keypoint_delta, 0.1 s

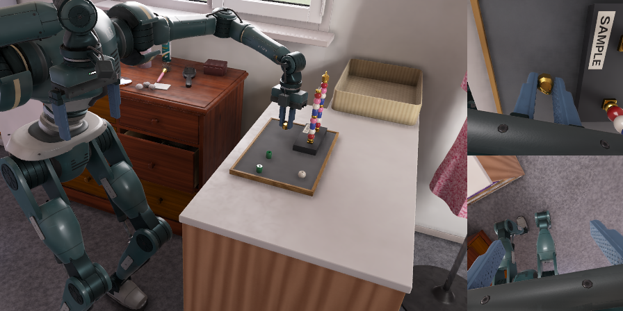R -259 384 734, 0 100 0, -57 0 -82, 110. L 207 628 1253, 1 100 -1, 81 -2 -58, 20. Base. Camera 685, 3 52 85, 100 -5 0

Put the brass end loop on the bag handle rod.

R500500500 L504463496483500515512500487 B500500500
